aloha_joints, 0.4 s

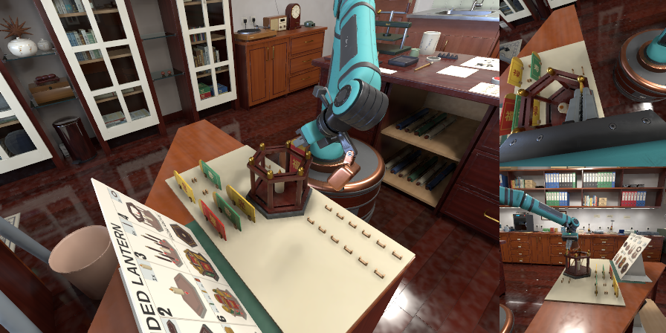R joints -27 12 99 -33 99 -46, 649 162 179, -17 -69 -70, -97 23 0, 3. Base. Camera 1198 474 546, -59 -55 -58, -65 76 -5
[-0.468, 0.217, 1.734, -0.580, 1.736, -0.800, 0.03, 0.000, 0.000, 0.000]

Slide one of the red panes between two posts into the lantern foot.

[-0.467, 0.224, 1.754, -0.576, 1.711, -0.784, 0.00, 0.000, 0.000, 0.000]
